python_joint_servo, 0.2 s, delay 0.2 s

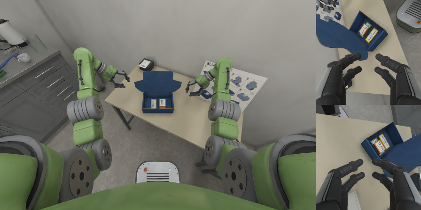R joints 17 29 46 23 88 -142 -12, 600 -228 985, -7 55 -83, 55 72 43, 20, tips 18 -19 145, 18 17 144, -18 17 144, -18 -17 144. L joints 18 25 64 13 84 -131 -13, 629 222 1051, 11 -57 -81, -59 62 -52, 33, tips 18 24 146, 18 -25 147, -18 -24 147, -18 24 146. Torso joints 760. Base. Head 0 57. Camera 104 0 1593, 54 0 -84, 0 -100 0
right.servo_j([0.304, 0.506, 0.804, 0.396, 1.533, -2.477, -0.213])
right.gripper.move(0.020)
right.move_thumb(0.018, -0.019, 0.145)
right.move_index(0.018, 0.017, 0.144)
right.move_middle(-0.018, 0.017, 0.144)
right.move_ring(-0.018, -0.017, 0.144)
left.servo_j([0.314, 0.435, 1.121, 0.233, 1.474, -2.292, -0.234])
left.gripper.move(0.033)
left.move_thumb(0.018, 0.024, 0.146)
left.move_index(0.018, -0.025, 0.147)
left.move_middle(-0.018, -0.024, 0.147)
left.move_ring(-0.018, 0.024, 0.146)
torso.move(0.760)
base.move(0.000, 0.000, 0.000)
head.move(-0.002, 1.002)

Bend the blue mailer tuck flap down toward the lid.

right.servo_j([0.378, 0.767, 0.674, 0.133, 1.816, -2.371, 0.197])
right.gripper.move(0.033)
right.move_thumb(0.018, -0.024, 0.147)
right.move_index(0.018, 0.025, 0.147)
right.move_middle(-0.018, 0.025, 0.147)
right.move_ring(-0.018, -0.025, 0.147)
left.servo_j([0.359, 0.847, 0.639, 0.041, 1.769, -2.296, 0.126])
left.move_index(0.018, -0.024, 0.146)
left.move_middle(-0.018, -0.024, 0.146)
torso.move(0.754)
